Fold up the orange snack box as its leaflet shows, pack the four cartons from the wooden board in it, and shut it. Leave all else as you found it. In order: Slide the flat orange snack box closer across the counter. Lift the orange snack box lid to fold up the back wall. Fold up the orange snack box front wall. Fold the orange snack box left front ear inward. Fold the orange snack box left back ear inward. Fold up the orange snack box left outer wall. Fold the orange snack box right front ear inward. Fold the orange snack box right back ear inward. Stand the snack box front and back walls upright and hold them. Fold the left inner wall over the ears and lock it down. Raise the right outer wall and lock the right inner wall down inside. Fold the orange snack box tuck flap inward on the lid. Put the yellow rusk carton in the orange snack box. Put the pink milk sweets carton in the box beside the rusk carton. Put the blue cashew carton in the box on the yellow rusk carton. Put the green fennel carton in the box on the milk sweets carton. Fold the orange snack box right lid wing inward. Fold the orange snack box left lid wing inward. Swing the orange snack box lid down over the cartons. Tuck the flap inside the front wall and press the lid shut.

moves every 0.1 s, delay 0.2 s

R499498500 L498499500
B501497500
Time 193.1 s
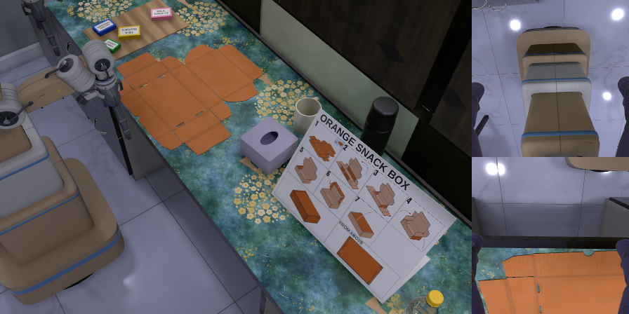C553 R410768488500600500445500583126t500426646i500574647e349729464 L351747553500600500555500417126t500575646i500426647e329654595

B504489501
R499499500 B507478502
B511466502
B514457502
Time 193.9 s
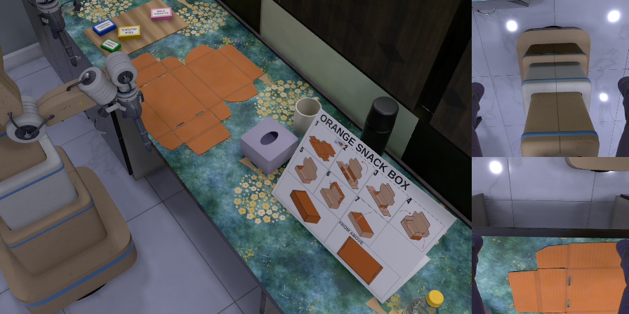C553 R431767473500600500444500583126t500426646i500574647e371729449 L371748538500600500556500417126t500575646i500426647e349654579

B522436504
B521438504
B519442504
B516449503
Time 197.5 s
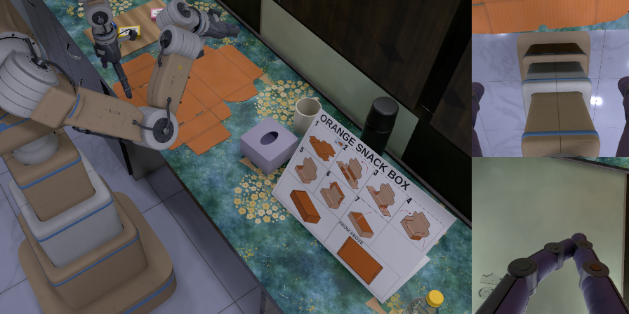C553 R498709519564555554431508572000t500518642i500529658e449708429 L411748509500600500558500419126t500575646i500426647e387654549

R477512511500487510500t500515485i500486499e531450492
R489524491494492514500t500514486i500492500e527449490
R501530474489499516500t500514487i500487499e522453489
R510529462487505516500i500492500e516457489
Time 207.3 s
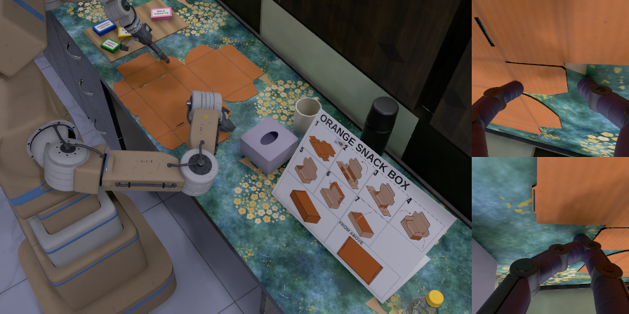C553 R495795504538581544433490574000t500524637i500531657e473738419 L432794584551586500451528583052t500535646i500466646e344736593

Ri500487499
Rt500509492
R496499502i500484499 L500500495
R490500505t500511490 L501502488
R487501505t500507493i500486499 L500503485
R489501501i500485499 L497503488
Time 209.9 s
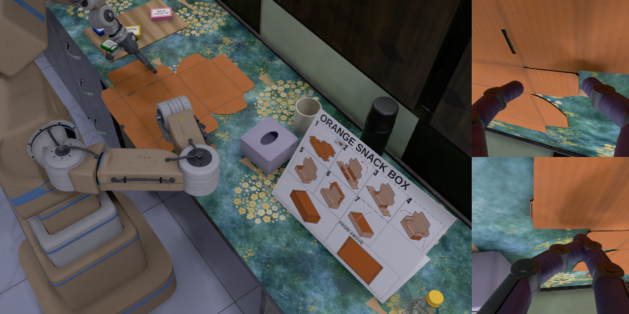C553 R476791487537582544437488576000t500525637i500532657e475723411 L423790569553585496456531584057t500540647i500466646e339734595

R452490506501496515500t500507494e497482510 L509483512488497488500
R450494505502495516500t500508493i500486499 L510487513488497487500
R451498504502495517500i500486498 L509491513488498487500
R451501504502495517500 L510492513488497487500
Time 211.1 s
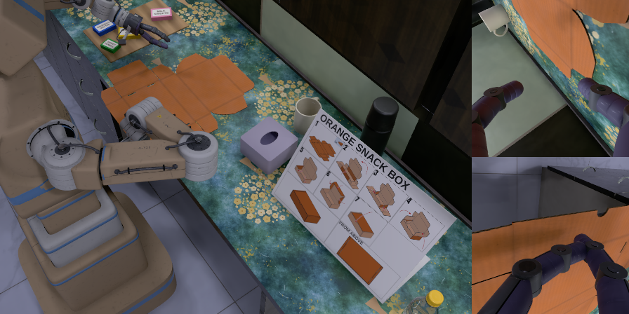C553 R421796492482584552444448564000t500526636i500533656e474726422 L436778585588538471479585548053t500535646i500466647e319745595

R501511500t500509491i500485499 L511500512488497487500
R502509500t500506494i500484498 L508499509490497490500
R502508500i500479497 L504499504495498495500
R501505500t500507494
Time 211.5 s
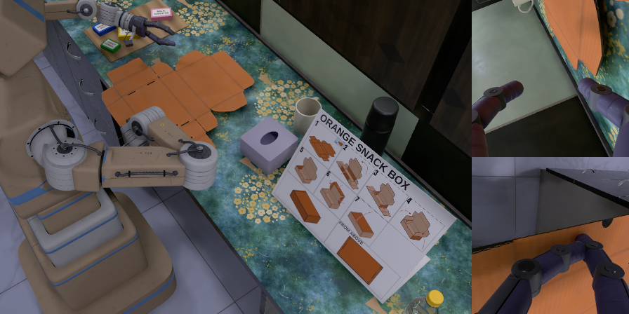C553 R420802492481583552444447564000t500526636i500533657e474734420 L441778590594515470495595531053t500535646i500466647e322754591

R501502499i500477497
Rt500506496i500481497
Ri500485498
Rt500508494i500486498
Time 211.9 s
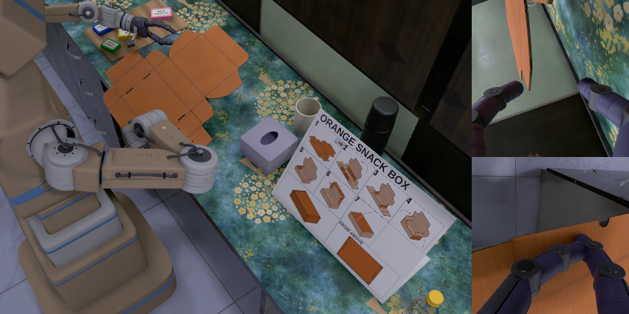C553 R420803493481583552444447564000t500525637i500532656e473735419 L441778591595513471496595529053t500535646i500466647e322755590

Rt500507494i500486499
Rt500506494
Ri500483499 L499497497
Ri500480498
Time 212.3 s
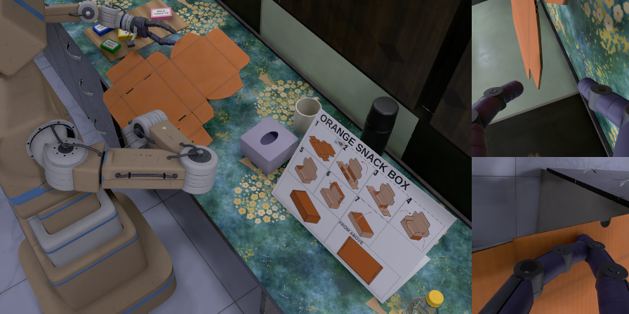C553 R420803492481583552444447564000t500527636i500534656e473735419 L441778591595514471496595529053t500535646i500466647e322755590

Rt500506495i500478497
Ri500475497
Rt500506495i500473496
Rt500506496i500481498 Lt500499500
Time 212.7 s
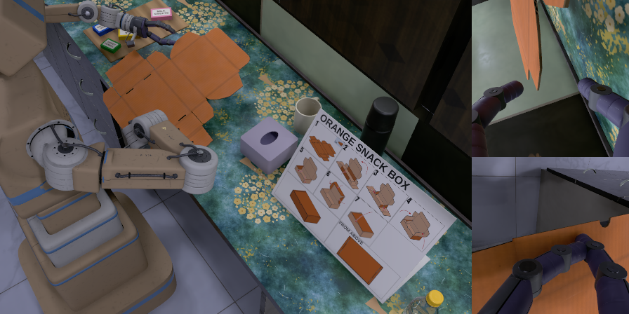C553 R420803492481583553444447564000t500526636i500533656e473735419 L441777590595514471495595530053t500535646i500466647e322755590

Rt500506495i500485498 L501497496500501501500t500495499i500506499
Rt500507493i500486499 L502496494500502501500t500498500i500501500
Rt500505495i500486499 L502496494500502501500
Ri500484499 L503496493500503502500t500496500i500504500
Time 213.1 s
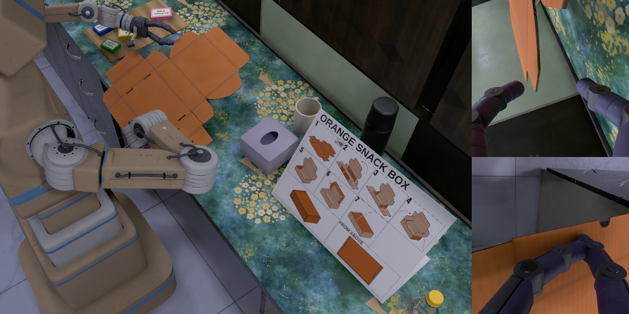C553 R420803492481583553444447564000t500526637i500534656e473735419 L442777590594514470495595529048t500533646i500468646e322755590

Ri500481498 L507497488501506502500t500495500
Ri500479498 L512497482502509502500t500494500i500505500
Ri500477497 L515498479503511502500t500499500i500501500
Ri500474496 L516497478504511502500t500495499i500506499
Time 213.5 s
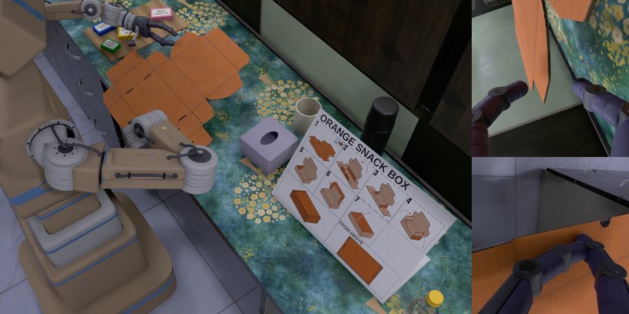C553 R420803492481583553444447564000t500526636i500534656e473735419 L444776586592516464495595530041t500529646i500471646e325753591

Ri500481498 L515498479504511502500t500495500i500504501
Ri500485498 L514498481503511503500t500495500i500504501
Ri500486499 L514498481503512503500t500496500i500504500
Ri500486499 L513498482503511502500t500497500i500505500
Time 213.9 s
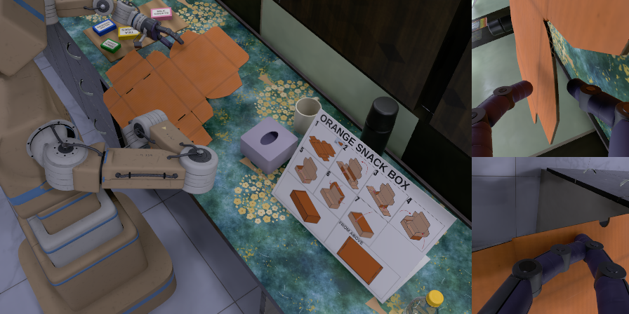C553 R420803492481583553444447564000t500526637i500533656e473735419 L450776577584521450498593536031t500523646i500475646e336750591

Rt500505495i500484499 L508497487502507501500t500497499i500506498
Ri500481498 L502498495501503501500t500499500i500503500
Ri500477497 Lt500497499i500504499
Ri500475497 L499498499t500498501i500502501
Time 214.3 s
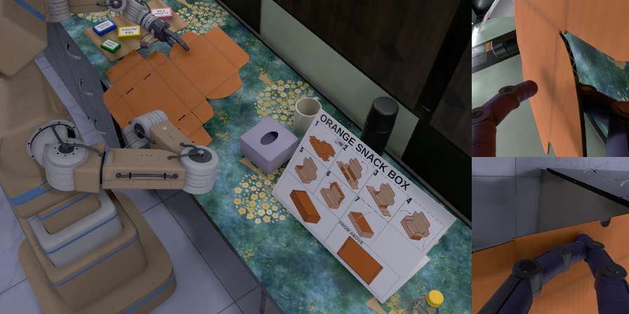C553 R420803492481583553444447563000t500526636i500534656e473735419 L455776571577525441500592538022t500520646i500481646e348745589

Ri500473496 Lt500496501i500504501
Ri500472495 Lt500496501
Rt500506495i500483498 Lt500495500i500505500
Ri500486499 Lt500494500i500506500
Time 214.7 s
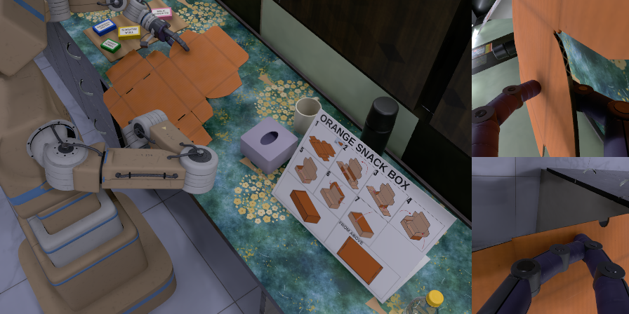C553 R420803492481583553444447563000t500525637i500532656e473735419 L455776572576525440500592538014t500516646i500484647e349744589

Rt500508494i500487499 Lt500494500i500506500
Rt500510492i500486499 Lt500494500i500506500
Rt500507495i500482498 Lt500494500i500506500
Ri500476496 Lt500498499i500503499
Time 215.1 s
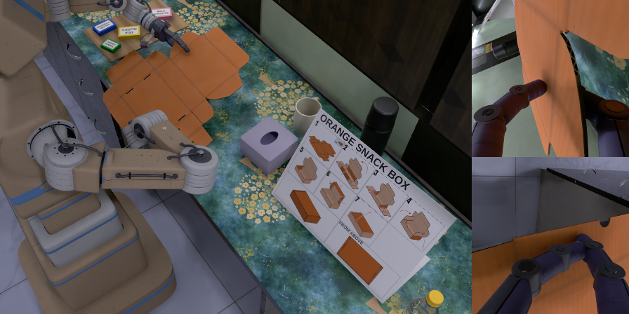C553 R420803492481583553444447563000t500526637i500533656e473735419 L455776572576525441500592539003t500509646i500490647e349744589

Ri500477497 Lt500495497i500508496
Ri500476496 Lt500492495i500513493
Rt500506494i500485499 Lt500491495i500514493
Ri500486499 Lt500491496
hold
Rt500506494i500484499
Ri500481498
Ri500479498
Ri500477497
Ri500471495
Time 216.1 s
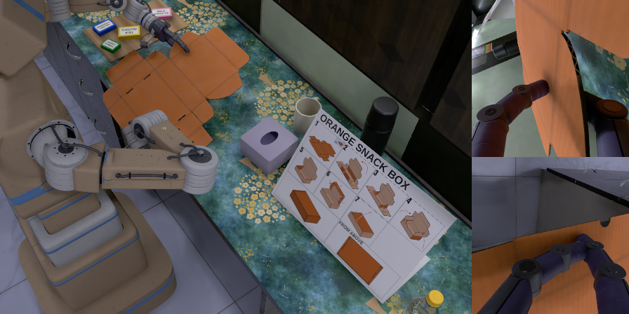C553 R420803492481583553444447563000t500526636i500533656e473735419 L455776571576525440500592538000t500508646i500492646e349744589

Rt500507495
Ri500470494
Rt500508494i500482498
Rt500506495i500486499
Rt500506494i500487499
Rt500505494
R503492499500500500500i500482498 L499500500
R510475498502500501500t500505495 L500505501500500501500
R520467500503500502500i500485499 L501508501499500502500
R532474502503499503500i500487499 L502509500499500502500
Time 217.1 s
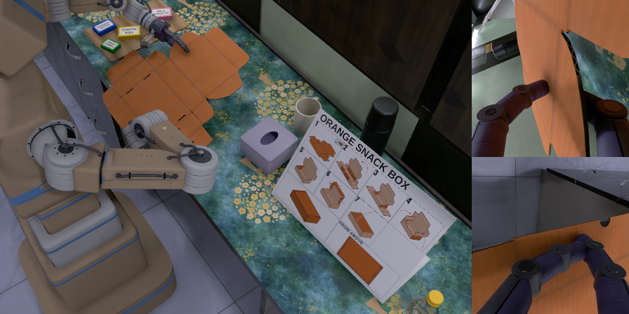C553 R421802492481583553444447563000t500525636i500533656e474734419 L455776572576525441500592538000t500508646i500492646e349744589

R541490505503499503500t500507494 L502510500499500502500
R544503508504499502500i500487499e498502475 L502510500499500502500
R535510508503500501500 L501507500501501500500
R519511504t500507495 L498503499505503495500
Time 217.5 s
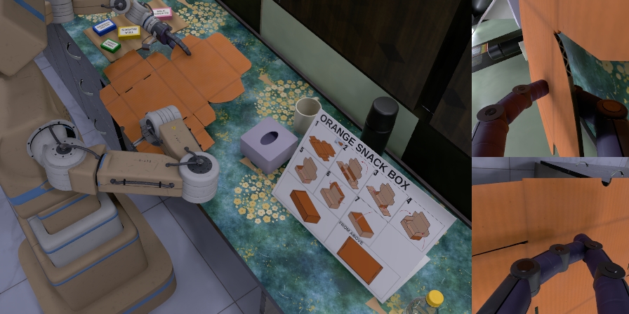C553 R433793493478580556445442561000t500525637i500532656e475728407 L456781573576526440497593537000t500507646i500492646e352744587

R504509500 L496499498508506492500
R498509499t500506495 L495499497509507491500
R499507499500500500500t500507494 L496498496509507491500
R499505499t500505496i500480497 L496499496509507491500
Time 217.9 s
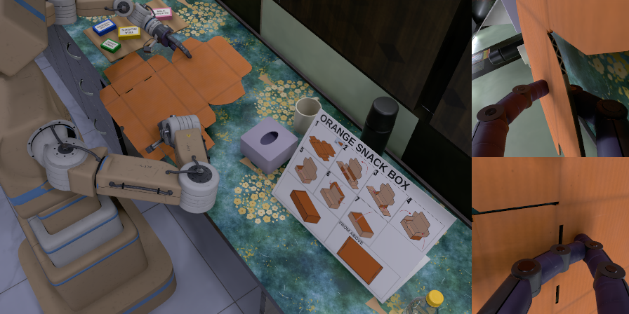C553 R443797496477578558446440559000t500526637i500533656e474730403 L456783573574526438504591542000t500508646i500492646e355744586

Rt500505496i500480497 L497498496508506492500
Rt500505496i500478497
Ri500476497
Ri500474496
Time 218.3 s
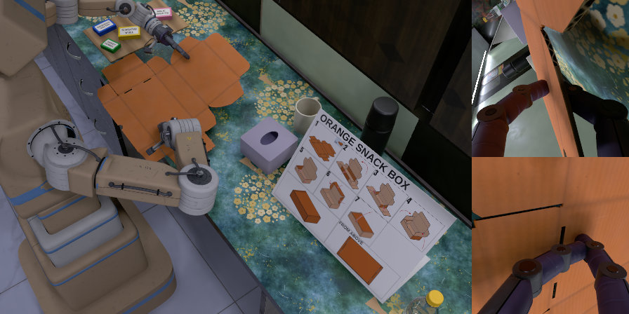C553 R443799496476578558446439558000t500526637i500533656e474732403 L455783572571524434519583552000t500508646i500492646e357743585

Rt500505495i500472496
R499503499i500470495
R499506499i500467495
R499507499t500506494i500465494
R499508499
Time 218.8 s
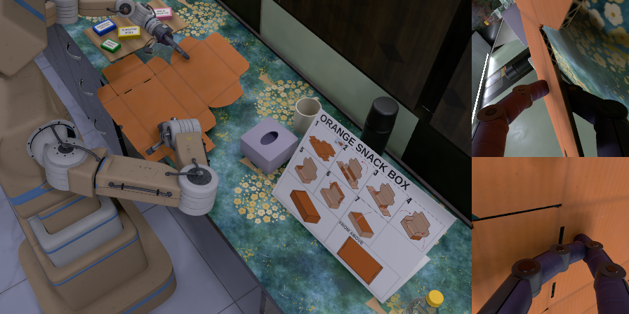C553 R443799496476577559446439558000t500525637i500532656e474732403 L455783572571524434521582553000t500508646i500492646e357743585

R499508499i500466494 Li500511495
R499508499i500467494
Rt500509492i500466493
Ri500468494
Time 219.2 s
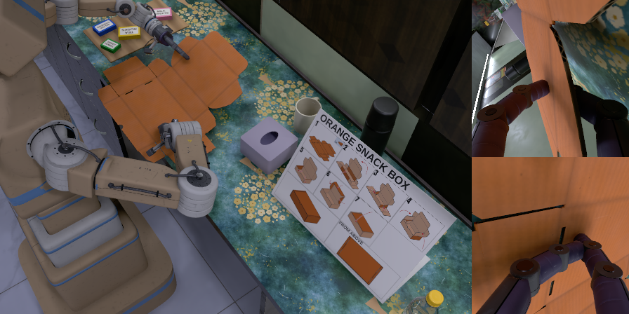C553 R443799496476577559446438557000t500524637i500532657e474733402 L455784572571524434521583553000t500508646i500492646e357743585

Rt500507495i500467493
Rt500507494i500468494
Rt500508493i500466493
R498508499t500508494i500468493 L496493498505502496500
Rt500508494 L490484494513505490500
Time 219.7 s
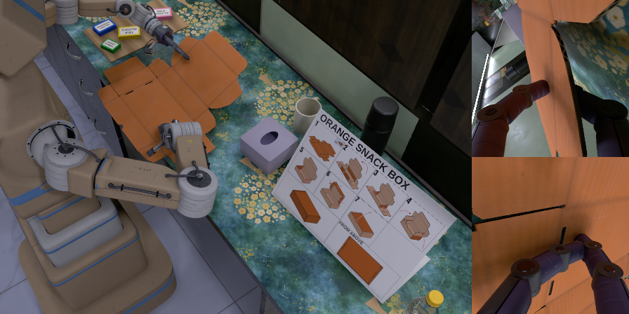C553 R443800496475576560446438557000t500525637i500532657e474733402 L455784572571524434520583552000t500508646i500492646e357743585

R498509499t500506495i500465492 L485477490520508484500
R498509499t500507493i500468494 L482475487522509482500
Rt500505495 L480477486523510481500
R499509499 L479480485522510482500
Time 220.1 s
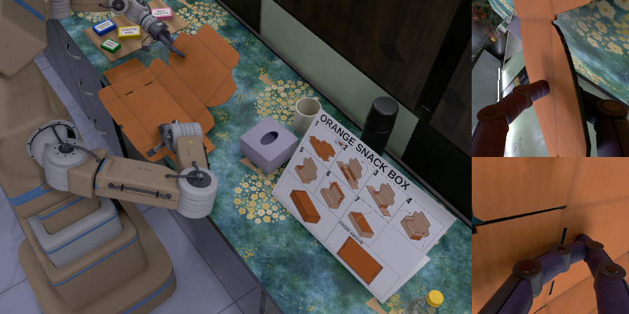C553 R443800496475576560446438557000t500526637i500533656e473733402 L450776568570527434540562568000t500508646i500493646e347739591

R498509499 L478483484522510482500
L477486483521510482500
R499509499 L476489483520510482500
L475492482519510482500e478490506
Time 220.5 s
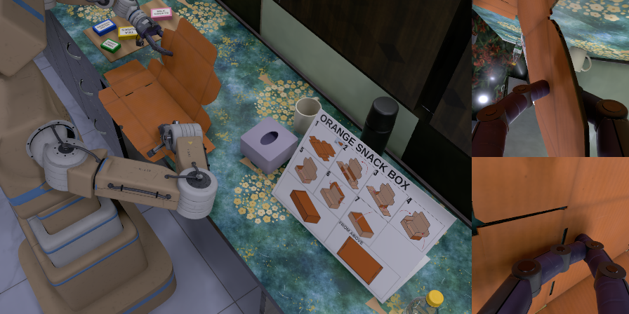C553 R443800496475576560447437557000t500526636i500533656e473734402 L442770563568530434559530575000t500508646i500493646e339736595

R499509499 L475495482518509482500
L475498482518509482500
L475502482518509482500t500490495i500510496
R499509498t500505496 L476505482517509483500
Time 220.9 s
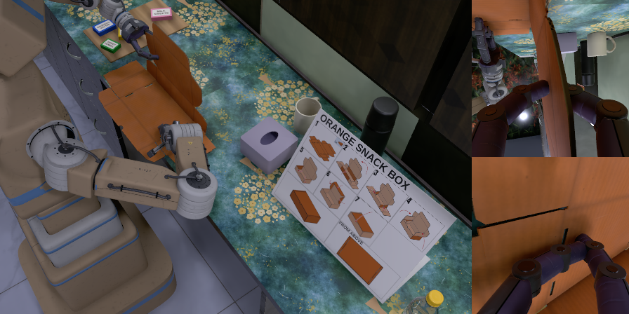C553 R443800496475576560446437557000t500526636i500533656e473734402 L432768556568531433572491569000t500508646i500493646e328732598

R499510498 L476509482517509483500
Ri500467493 L477512483518508483500
L479516485518508483500
L480519486518508483500
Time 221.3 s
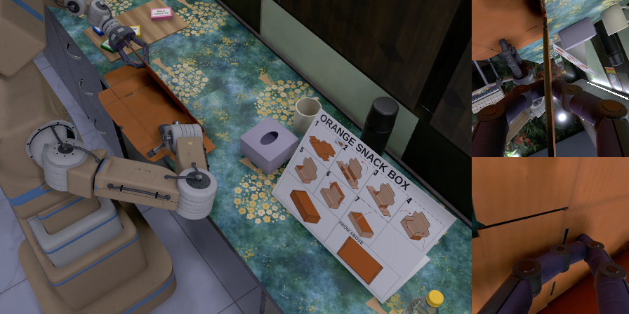C553 R443800496475576560446437557000t500526636i500533656e473734402 L422771549567530433573456553000t500507645i500492646e320732598

Rt500505497 L481522488518508483500
L484525490518508483500
R498510499 L488522493515506486500
Rt500504496i500466494 L494513498508503493500
